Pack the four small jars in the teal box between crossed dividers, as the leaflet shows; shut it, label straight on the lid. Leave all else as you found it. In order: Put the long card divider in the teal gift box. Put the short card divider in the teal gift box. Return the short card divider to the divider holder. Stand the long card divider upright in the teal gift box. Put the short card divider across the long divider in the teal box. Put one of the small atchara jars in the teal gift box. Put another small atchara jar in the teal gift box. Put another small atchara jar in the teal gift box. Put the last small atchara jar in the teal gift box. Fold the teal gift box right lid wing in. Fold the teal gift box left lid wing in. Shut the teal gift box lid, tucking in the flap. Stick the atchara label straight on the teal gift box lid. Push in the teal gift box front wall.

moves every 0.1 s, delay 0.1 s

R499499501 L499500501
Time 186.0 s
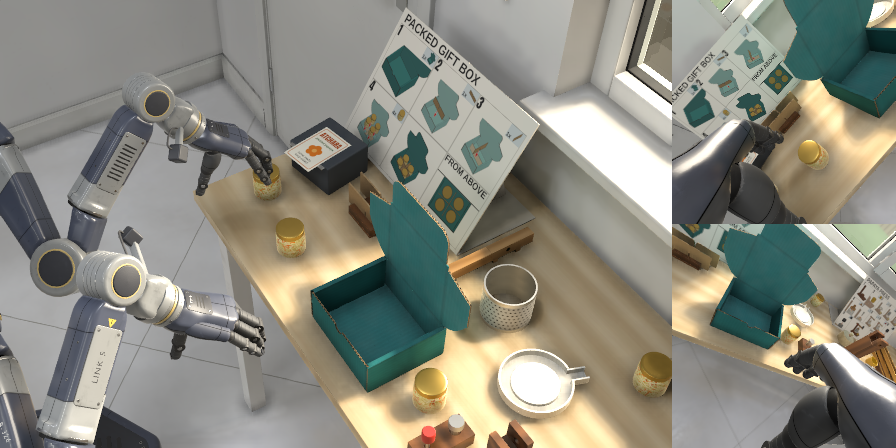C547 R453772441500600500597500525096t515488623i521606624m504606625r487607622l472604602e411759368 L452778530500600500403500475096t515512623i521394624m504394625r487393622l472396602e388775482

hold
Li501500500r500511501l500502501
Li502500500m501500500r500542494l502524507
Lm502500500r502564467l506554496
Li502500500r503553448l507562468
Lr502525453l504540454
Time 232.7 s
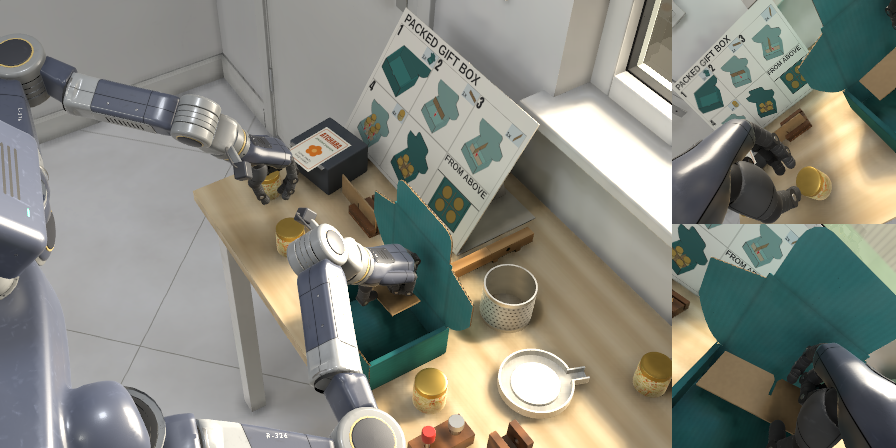C547 R518792482513599509586484549029t515517609i516577610m506545565r490542558l478541553e505757387 L469781527501600500414500450020t515471625i524436626m506436626r490460566l478461559e371721537

R490495493511497485500
R490496493511497485500e498510484
R490496493511497485500
R490496494511497486500
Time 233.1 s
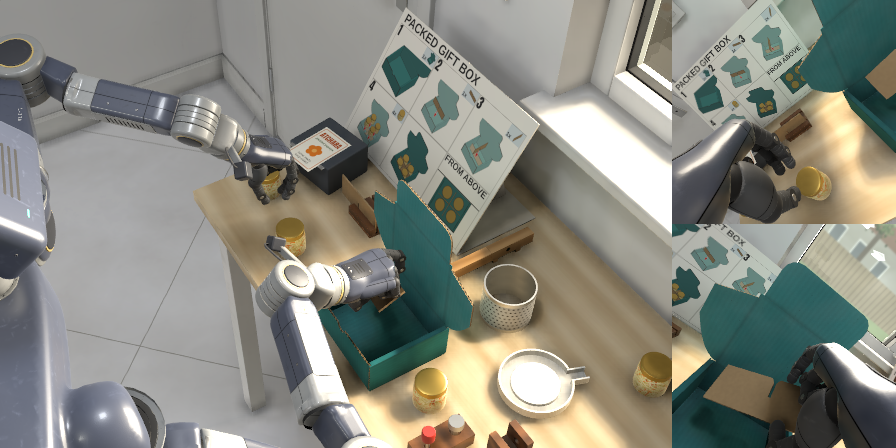C547 R514788480537589528575454547029t515517609i516577610m506545565r490542558l478541553e504763378 L469781527501600500414500450020t515471625i524436626m506436626r490460566l478461559e371721537

R491497494510497485500
R491497493511497485500e496510488
R491497493511497485500
R491497494511497485500
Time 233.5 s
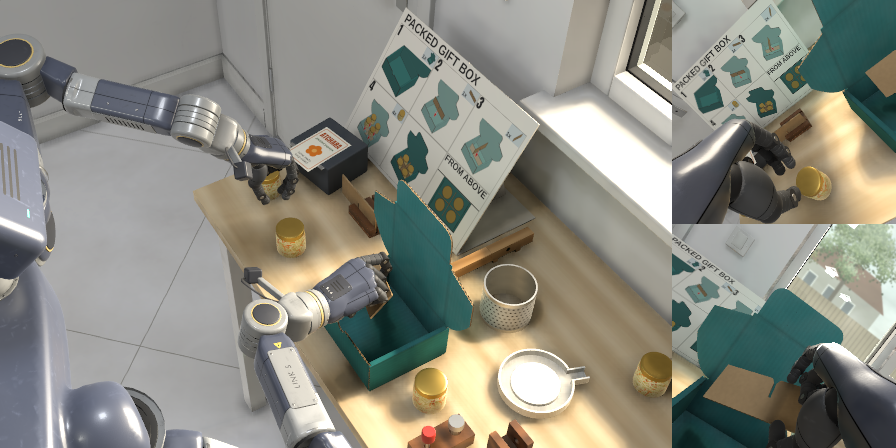C547 R511787478551575542562434542029t515517609i516577610m506545565r490542558l478541553e502767374 L469781527501600500414500450020t515471625i524436626m506436626r490460566l478461559e371721537

R491496494511497485500
R492497494511497485500e496506494
R492497494511497485500e497504496
R492497494511497485500e497504498 L501498496
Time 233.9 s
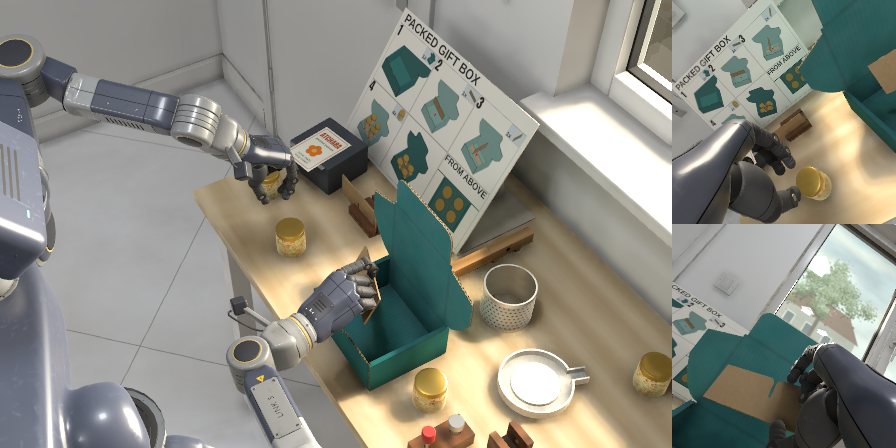C547 R508784476565551557541414530029t515517609i516577610m506545565r490542558l478541553e500771369 L469781527501600500414500450020t515471625i524436626m506436626r490460566l478461559e371721537

R492497494511497484500e498504500 L510491481e518509504
R492497494511497484500e498504503 L519484466e534509504
R493498495511497485500e498504505 L523481458e544509502
R493497494511497485500e498503507 L523480457e547501498
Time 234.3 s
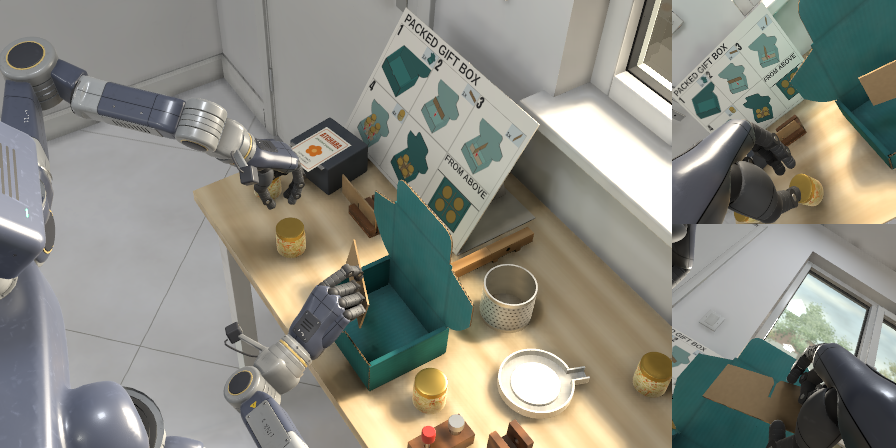C547 R504782474571524566518403516029t515517609i516577610m506545565r490542558l478541553e499773370 L475776517501600500414501450020t515471625i524436626m506436626r490460566l478461559e383724539

R492497494511497485500e499503508 L523481457e547492493
R492497495510497486500 L523481458e546486489
R495498497506498491500 L523480458e546485485
L522480458e544485482
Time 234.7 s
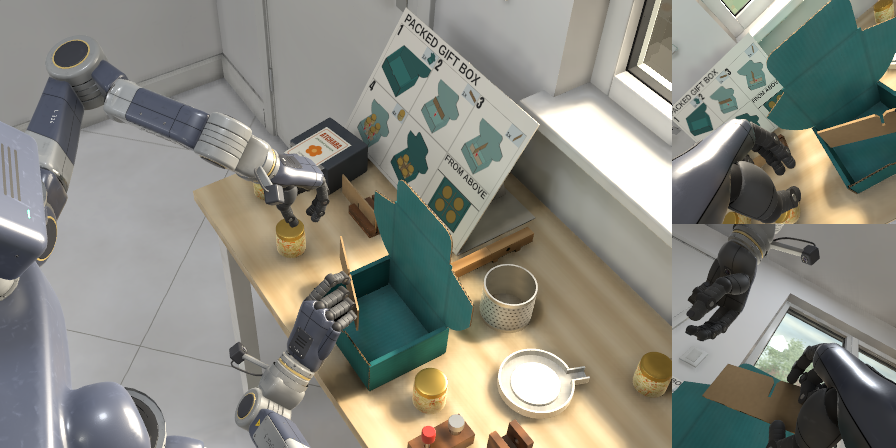C547 R501780473570499572497400502029t515517609i516577610m506545565r490542558l478541553e499774373 L486768499500600500414500450020t515471625i524436626m506436626r490460566l478461559e403719534

L522481458e543486478
L521482461e539488477
L513488476
L503496492500500500500
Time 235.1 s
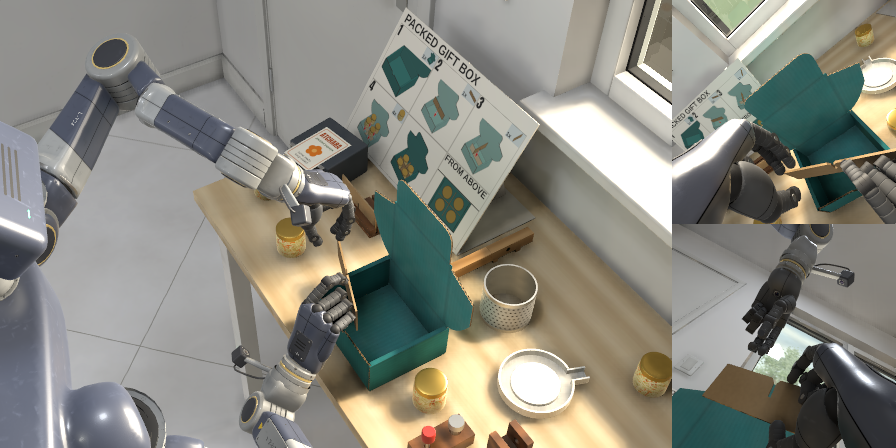C547 R501780472570498572496400501029t515517609i516577610m506545565r490542558l478541553e499774373 L495761484500600500414500450020t515471625i524436626m506436626r490460566l478461559e416714527

hold
hold
hold
hold
